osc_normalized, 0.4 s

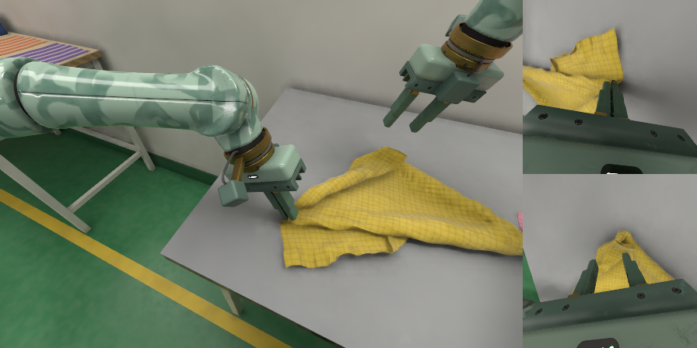R 608 -267 258, 15 14 -98, -10 -98 -15, 43. L 467 -48 172, -20 -46 -86, 36 78 -51, 2. Base. Head 0 48. Camera 267 0 489, 67 0 -74, 0 -100 0

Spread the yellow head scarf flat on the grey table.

[0.009, 0.047, -0.017, -0.018, 0.065, -0.263, 0.23, 0.000, 0.000, 0.000, 0.000, 0.000, 0.000, 0.91, 0.000, 0.000, 0.000, 0.000, 0.000]
